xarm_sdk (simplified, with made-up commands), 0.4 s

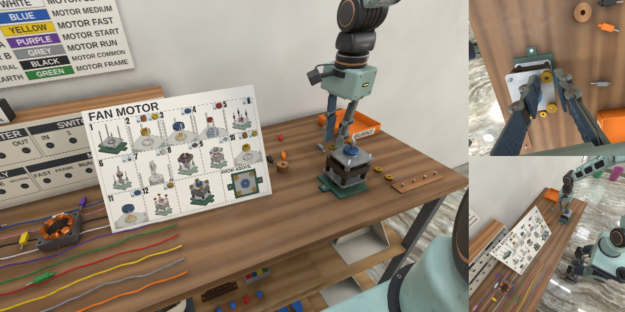R 440 -159 146, 0 0 -100, 99 13 0, 26. Base. Camera 16 244 489, 77 -24 -59, -33 -94 -6
arm.set_servo_cartesian([439.7, -159.4, 146.4, 179.9, -0.1, 97.7])
arm.set_gripper_position(159)
base.move(0.0, 0.0, 0.0)

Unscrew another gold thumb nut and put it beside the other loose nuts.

arm.set_servo_cartesian([438.8, -159.7, 141.7, 179.8, 0.0, 42.7])
